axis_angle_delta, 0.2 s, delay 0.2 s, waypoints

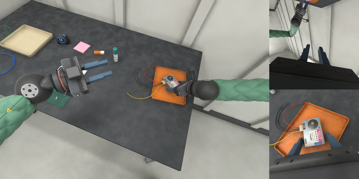R 716 -217 841, 62 18 -76, 29 -96 0, 78. L 681 128 1114, 19 -98 -3, 93 17 32, 30. Camera 388 125 1473, 48 -17 -86, -23 -97 6

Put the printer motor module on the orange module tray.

right position: 0.0 0.0 1.5; rotation: 0.69 -0.72 0.03 0.2
left position: 0.1 -0.1 0.0; rotation: 0.38 0.89 -0.25 0.5
